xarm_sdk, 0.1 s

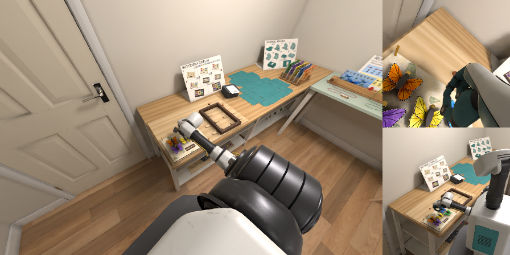R 467 -416 64, 1 -1 -100, 98 -21 1, 0, tips 16 41 106, 19 50 108, 6 45 63, -10 43 56, -22 42 51. Base. Head -46 49. Camera 46 -61 739, 46 -47 -75, -72 -70 0
arm.set_servo_cartesian([467.4, -416.3, 63.8, 179.2, 0.2, 77.6])
arm.set_gripper_position(0)
arm.move_thumb(16.1, 41.2, 106.2)
arm.move_index(19.4, 50.3, 107.5)
arm.move_middle(6.4, 45.0, 62.7)
arm.move_ring(-10.0, 43.2, 56.1)
arm.move_little(-21.8, 41.6, 51.0)
base.move(0.0, 0.0, 0.0)
head.move(-45.8, 48.6)

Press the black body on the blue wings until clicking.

arm.set_servo_cartesian([456.5, -465.0, 60.0, 178.8, 0.3, 77.6])
arm.move_thumb(19.1, 54.2, 97.2)
arm.move_index(22.4, 38.3, 98.5)
arm.move_middle(6.4, 46.1, 60.7)
arm.move_ring(-10.0, 44.2, 54.1)
arm.move_little(-21.8, 42.6, 49.0)
base.move(0.0, -0.1, 0.0)
